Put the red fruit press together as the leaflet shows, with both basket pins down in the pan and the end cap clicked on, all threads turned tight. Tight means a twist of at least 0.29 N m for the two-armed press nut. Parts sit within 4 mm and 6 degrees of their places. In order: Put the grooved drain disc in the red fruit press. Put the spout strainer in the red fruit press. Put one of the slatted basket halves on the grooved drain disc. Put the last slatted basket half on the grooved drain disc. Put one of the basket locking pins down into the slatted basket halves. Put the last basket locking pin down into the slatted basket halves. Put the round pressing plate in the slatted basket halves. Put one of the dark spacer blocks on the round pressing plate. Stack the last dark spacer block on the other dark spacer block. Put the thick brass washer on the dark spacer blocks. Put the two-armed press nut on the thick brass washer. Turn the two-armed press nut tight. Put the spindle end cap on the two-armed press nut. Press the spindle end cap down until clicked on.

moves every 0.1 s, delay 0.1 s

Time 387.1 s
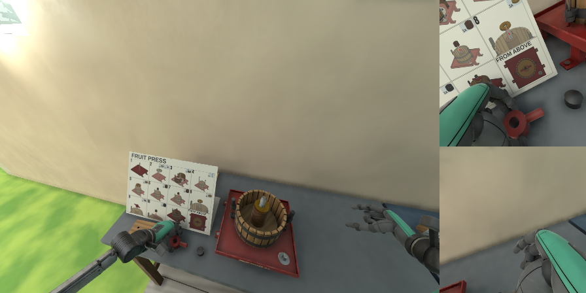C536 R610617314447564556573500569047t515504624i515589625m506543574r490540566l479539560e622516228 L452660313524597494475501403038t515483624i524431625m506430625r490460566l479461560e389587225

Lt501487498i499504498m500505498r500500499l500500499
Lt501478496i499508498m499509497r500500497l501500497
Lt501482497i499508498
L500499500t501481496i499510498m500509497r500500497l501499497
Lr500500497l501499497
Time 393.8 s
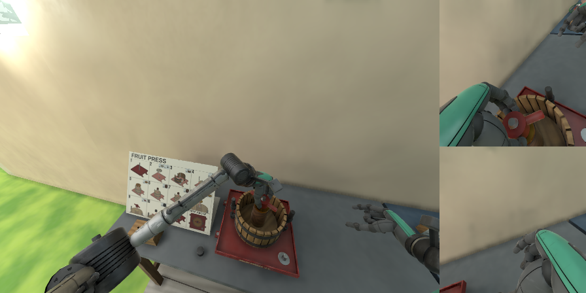C536 R610617314447564556573500569047t515504624i515589625m506543574r490540566l479539560e622516228 L536608324518597484430501428038t514483625i523431626m506429625r490457556l478458551e439587275

Lt501509500i500486500m500488500r500504504l501503503
Lt501512500i500483500m500485500r500501505l501502505
Lt501513500i500485500m500485500r500501503
Lt500507500r500499504l500500502
Lr500499503l500500502
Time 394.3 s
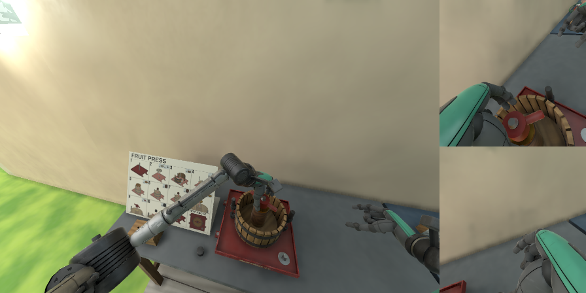C536 R610617314447564556573500569047t515504624i515589625m506543574r490540566l479539560e622516228 L536608324518597484430501428072t515498625i524410626m506411626r490459561l479461556e439587275

Lr500500503
Ll500500502
L500499500499500502500
L501497500496501507500r500501501l500500502
L502494500494501512500r500501501
L502493501493502515500r500501501l501500501e518474523
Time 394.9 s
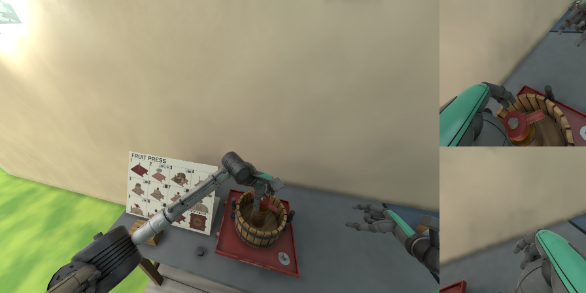C536 R610617314447564556573500569047t515504624i515589625m506543574r490540566l479539560e622516228 L536607324514597482430497429075t515499625i524408626m506408626r490459565l478461558e441586276

L503494501492502516500r500500501e517468525
L502494502492502516500e518465524
L503494501492501515500e521465519
L503494501493501515500e523465516
L504495501493502515500e526465512
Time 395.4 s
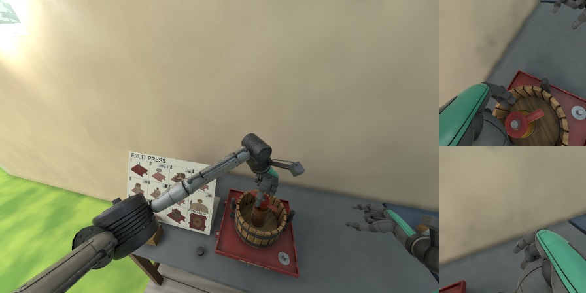C536 R609616314447564556573500569047t515504624i515589625m506543574r490540566l479539560e622515227 L536604324487594469432469433075t515499625i524408626m506408626r490460566l479461559e451571287

L504496502493502515500e530465508
L505495501494501513500e530469504
L506496497496501508500e520480501
L508499490e509491500
L509499483500503500500e501495501
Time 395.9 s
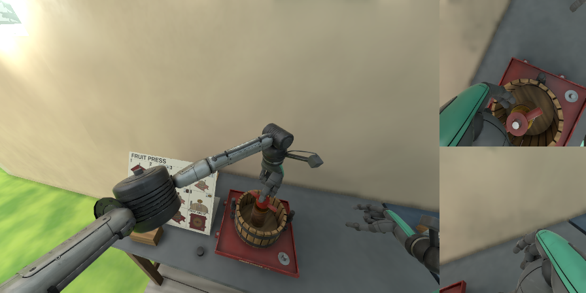C536 R609617314447564556573500569047t515504624i515589625m506543574r490540566l479539560e622516228 L537602324466585459441447439075t515499625i524408626m506408626r490460566l479461559e464555290

L508498476501504500500e495494503
L500500469e484495507
L491500466e473494509
L477500470e464490511
L468500479499500499500e460492509
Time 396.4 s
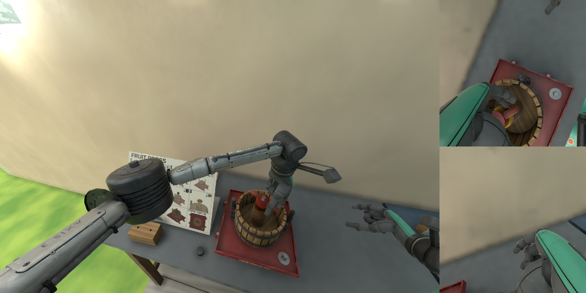C536 R609617314447564556573500569047t515504624i515589625m506543574r490540566l479539560e622516228 L538602311463585462439447441076t515499625i524408626m506407626r490460566l479461559e459552293

L462500493
L462500506499500500500
L466500519m500503500
L472501530m498499500
L483502538
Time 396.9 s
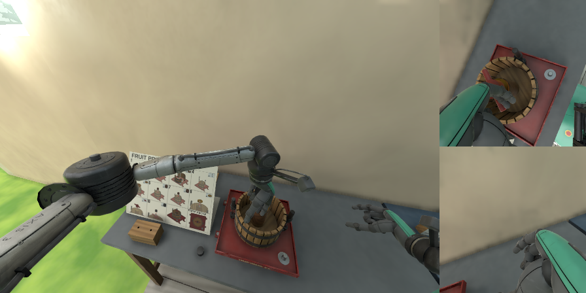C536 R610617314447564556573500569047t515504624i515589625m506543574r490540566l479539560e622516228 L522602309464585462438447442075t515499625i524408626m508410626r490460566l479461559e440551296

L496501540m498498500
L510501537m498497499
L523500530e535486501
L533500519m499496499e543483499
L538500507m500498500e543489495
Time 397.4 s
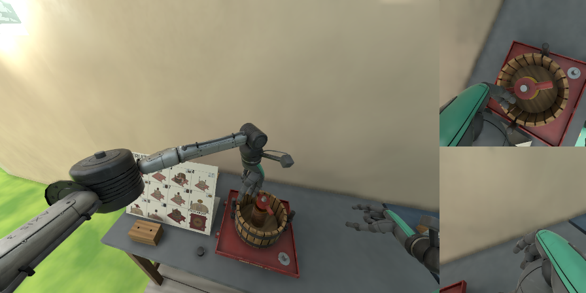C536 R610617314447564556573500569047t515504624i515589625m506543574r490540566l479539560e622516228 L522603326464584460438446442075t515499625i523409626m505409625r490460566l479461559e447548296

L537501493i501497499m501500500e536496493
L533501482
L526500473i501497499
L517500466
L504500462i501499500
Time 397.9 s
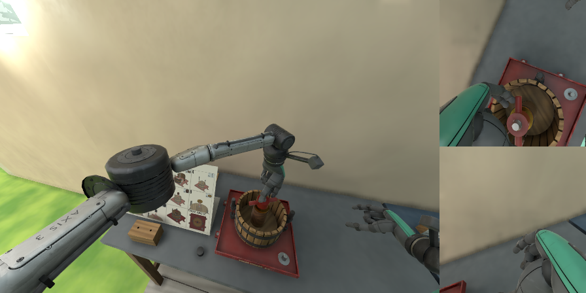C536 R609617314447564556573500569047t515504624i515589625m506543574r490540566l479539560e622516228 L538603323464584461439447442077t515499625i523407625m506407625r490460566l479461559e463546293

L491500463
L477500469e465503507
L467500479i500502501m500502501e462501507
L462500493e461500505
L463500506m500503501
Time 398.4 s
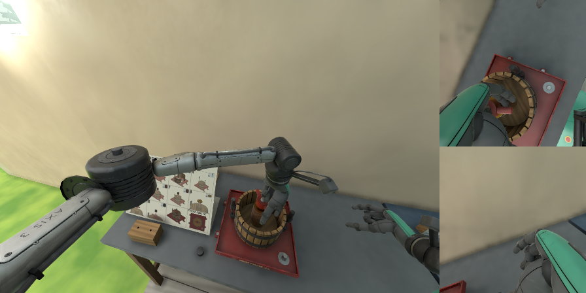C536 R609617314447564556573500569047t515504624i515589625m506543574r490540566l479539560e622516228 L532603307464585462438447441078t515499625i524406625m506405625r490460566l479461559e450547296

L466500518
L471501529m498500500
L483502536m498497500
L495502540
L509501538m498497500
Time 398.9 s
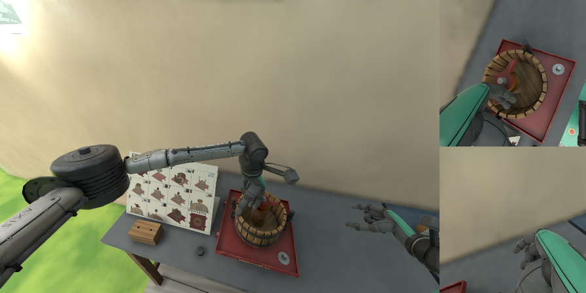C536 R610616314447564556573500569047t515504624i515589625m506543574r490540566l479539560e622516228 L518603316464585461438447442075t515499625i524408626m507410626r490460566l479461559e439548297

L522500531
L532500520m500497499
L537500508i500499499
L537500494m501500500
L534501483i500497499e528495494
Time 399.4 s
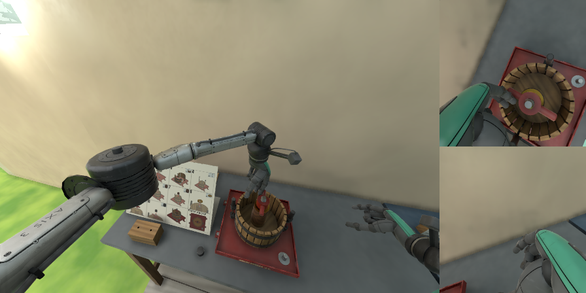C536 R610617314447564556573500569047t515504624i515589625m506543574r490540566l479539560e622516228 L529604329464584460439446442075t515499625i524410626m505407625r490460566l479461559e456547295

L527501473e515498496
L518500467i500498500e503501499
L505500462
L492500463
L478499469i501501500
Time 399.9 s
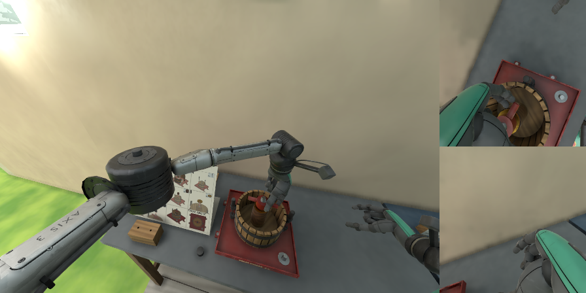C536 R609617314447564556573500569047t515504624i515589625m506543574r490540566l479539560e622516228 L540604315464585461439447442077t515499625i523406625m506408626r490460566l479461559e461547294

L469500478i501502500
L463500491
L465500501m500503500
L478500504
hold
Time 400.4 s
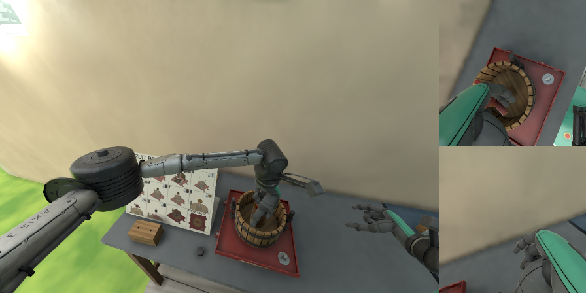C536 R609617314447564556573500569047t515504624i515589625m506543574r490540566l479539560e622516228 L526604306464585461438447442076t515499625i524408625m508409626r490460566l479461559e444549296

hold
hold
L489501513i499500500m498499499
L479501525m498498499
L478502537
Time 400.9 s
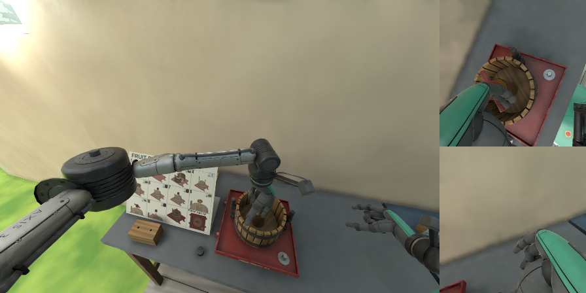C536 R609617314447564556573500569047t515504624i515589625m506543574r490540566l479539560e622516228 L523604308464585461437447442075t515499625i524408625m509410625r490460566l479461559e441549296

L487504544m496494500
L504503541m498496500
L519501535
L531500523m499497500
L537499511m500499500
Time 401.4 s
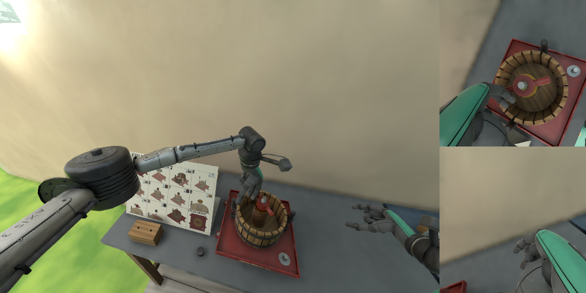C536 R610617314447564556573500569047t515504624i515589625m506543574r490540566l479539560e623516227 L521605325464584460438446442076t515499625i523409625m505407625r490460566l479461559e446548295

L538500497i501498500m501501500
L535500486i501497500
L529500476m501501500
L521500470i501498500
L510500468e496500502
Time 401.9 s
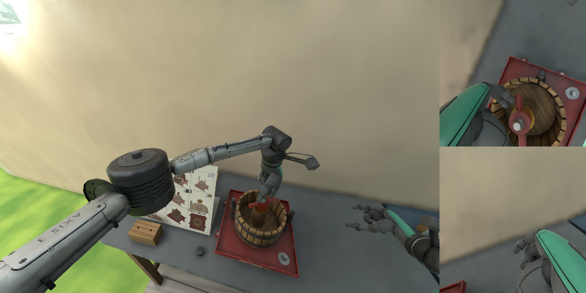C536 R609617314447564556573500569047t515504624i515589625m506543574r490540566l479539560e622516228 L537605324464584461439446442077t515499625i523407625m506407625r490460566l479461559e463548293

L501499470i501500500e488501504
L494499479i501501500e486501504
L493500486
L495500494i500502501
Li499501500m501502501
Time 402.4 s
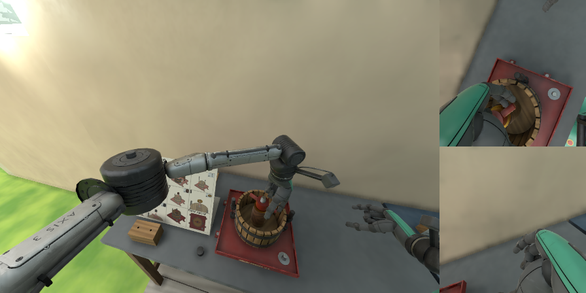C536 R610617314447564556573500569047t515504624i515589625m506543574r490540566l479539560e622516228 L539605311464585461438447441077t515499625i525406625m506406625r490460566l479461559e459548294

hold
Lm500503501
hold
L498499498
L495499495m500502500
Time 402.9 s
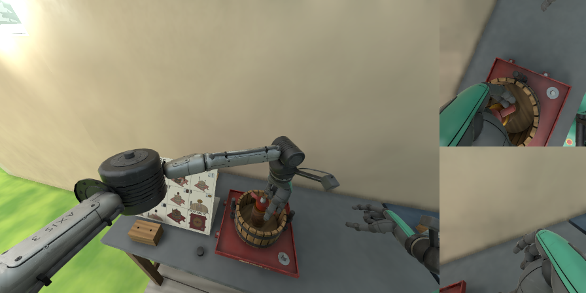C536 R609617314447564556573500569047t515504624i515589625m506543574r490540566l479539560e622516228 L538605311464585461439447442076t515499625i524408625m506407626r490460566l479461559e458548294

L493500493
L492500492
L493500494
L494500495m500505500
hold
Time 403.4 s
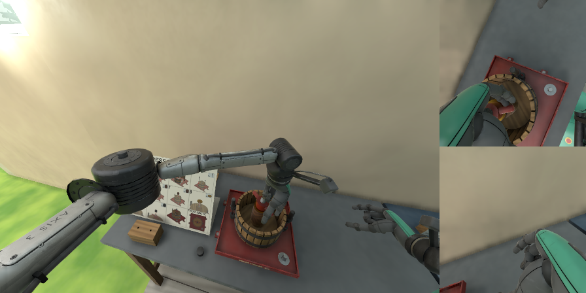C536 R609617314447564556573500569047t515504624i515589625m506543574r490540566l479539560e622516228 L536605308464585461438447442078t515499625i524408625m507404625r490460566l479461559e454549295

Lm500508500
Lm500509500
Lm499510500
Lm499510500
Lm499511500
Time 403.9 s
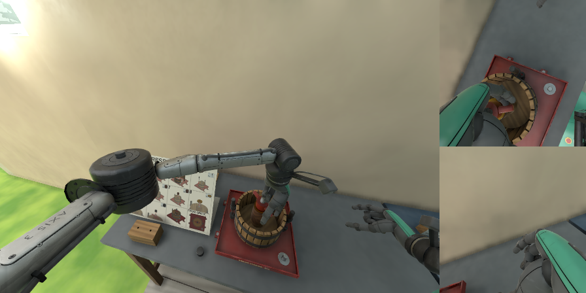C536 R609617314447564556573500569047t515504624i515589625m506543574r490540566l479539560e622516227 L535605308464585461438447442078t515499625i524408625m507404625r490460566l479461559e453549295

hold
L497500498m500512500
L493500496
L490500495m500513500
L491500495
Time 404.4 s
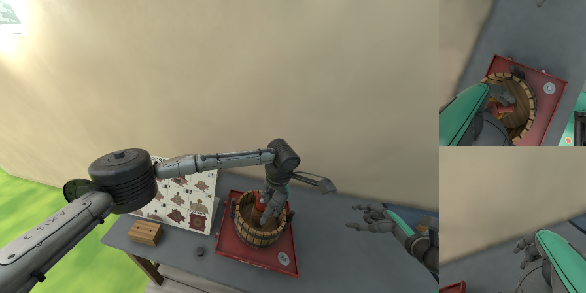C536 R609617314447564556573500569047t515504624i515589625m506543574r490540566l479539560e622516227 L534605308464585462438448442078t515499625i524408625m507404625r490460566l479461559e453549295

Lm498515500
Lm498516500
L495501497m498517500
Lm498518500
Lm498519500
Lm498520499
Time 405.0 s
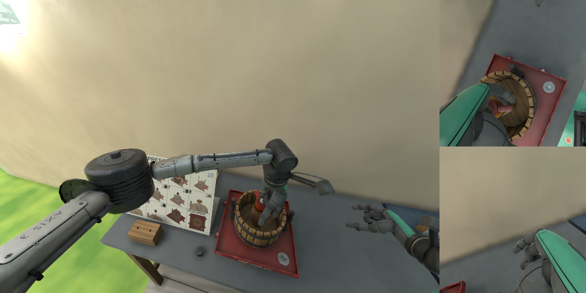C536 R609617314447564556573500569047t515504624i515589625m506543574r490540566l479539560e622516227 L533605307465585462438448442078t515499625i524408625m507403625r490460566l479461559e451549295

L494501497m498520499
L492501496m498521499
L491501496m498522499
hold
Lm498523499
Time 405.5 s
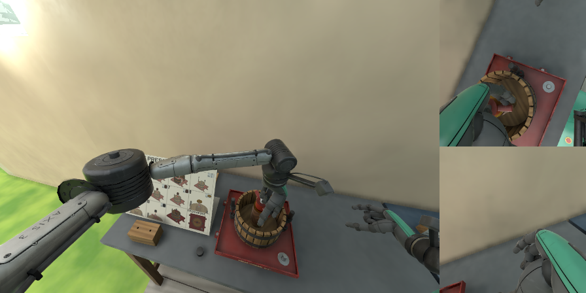C536 R609617314447564556573500569047t515504624i515589625m506543574r490540566l479539560e621516227 L533605307465585462437448442078t515499625i524408625m507403625r490460566l479461559e450549295

L493501497m497524499
Lm497525498
hold
Lm498526498
L494500498m498527498
L501498501
L507493504m498527497
L506479503m498525497
L502464501m498520496e506476503
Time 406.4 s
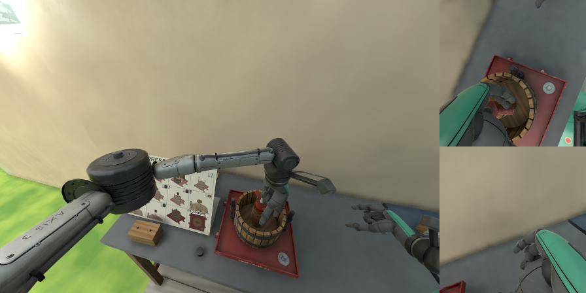C536 R609617314447564556573500569047t515504624i515589625m506543574r490540566l479539560e622516227 L535604308464585461437447442074t515499625i524408625m506412626r490460566l479461559e453549295

L500463501m500491501e501471504
L500472501m502479503e500478502
L501486500m502480502e502489501
L501494500
hold
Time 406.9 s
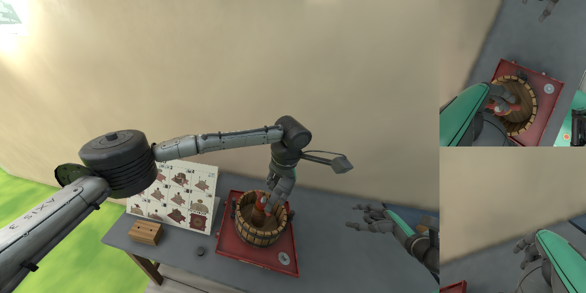C536 R610617314447564556573500569047t515504624i515589625m506543574r490540566l479539560e622516228 L536590308464585461438447442074t515499625i524407625m506412625r490460566l479461559e455539296

hold
Lm500499500
Lm500501500
Lt500503500i498496501m499512499
Lt500508500i495491500m498532484
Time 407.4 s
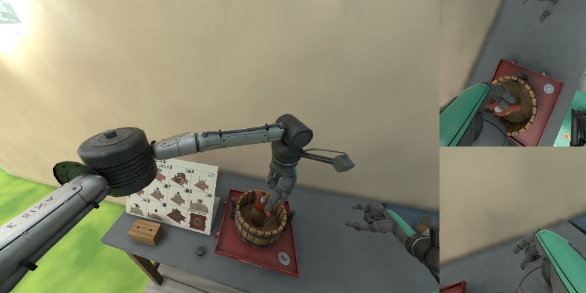C536 R610616314447564556573500569047t515504624i515589625m506543574r490540566l479539560e622515228 L536589308464585461439447442076t515499625i524407625m506408625r490460566l479461559e455538296

Lt500511499i493489499m500544461
Lt500510498i494492498m501532455
Lm502514472
hold
Lm500500495
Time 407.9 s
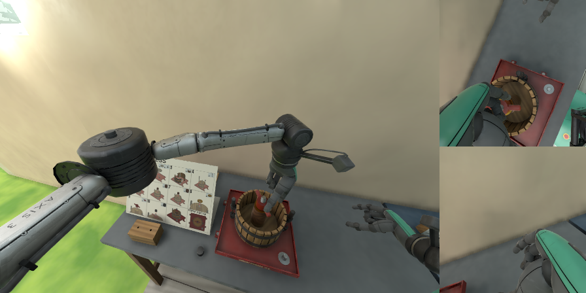C536 R610616314447564556573500569047t515504624i515589625m506543574r490540566l479539560e622515228 L536590308464585461439447442071t515512623i516395624m506456579r490460566l479461559e455538296

hold
L496503498500498499500t501490502i500505502m500500497
L490508494500495496500t501484502i500511502
L481516490501492493500t500485501i499511501
L473522485501488490500t500490500i500512500
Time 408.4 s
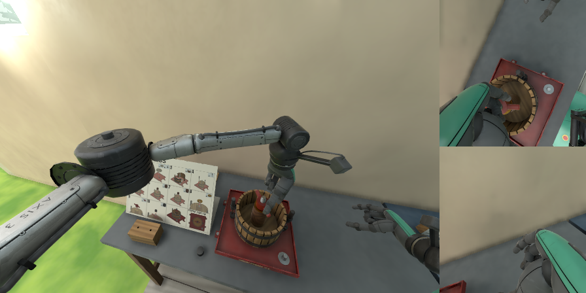C536 R609617314447564556573500569047t515504624i515589625m506543574r490540566l479539560e622516228 L534591307467585460439448440060t515503625i515400625m506456574r490460566l479461559e451540297

L467526481501486488500t500491500i500510500
L464528479501484487500t500495500i500511500
L464530480501484487500t500495500i500504500
L465530481501484487500i500504500
L465530484502484488500t500497500i500504500
